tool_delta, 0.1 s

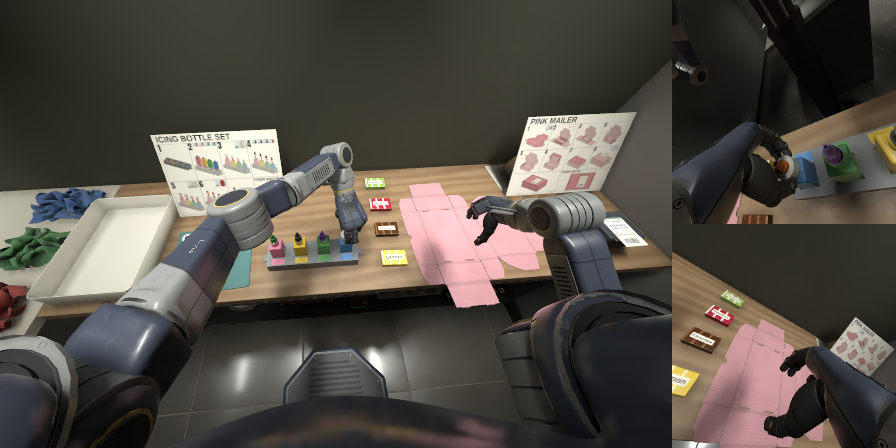R 371 494 334, 0 100 0, 18 0 98, 68, tips 15 5 125, 24 88 125, 6 89 125, -10 41 66, -21 39 60. L 30 589 373, 1 100 0, -36 0 93, 26, tips 15 -26 124, 23 -66 125, 5 -67 125, -11 -43 56, -22 -42 51. Base. Camera 711, 0 82 57, 100 0 0

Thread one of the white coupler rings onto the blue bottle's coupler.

R500501500500500500499t500500500i500500500m500500500r500500500l500500500 L501500503500501514485t501477493i498513496m500512495r500500500l501501501 B500500500
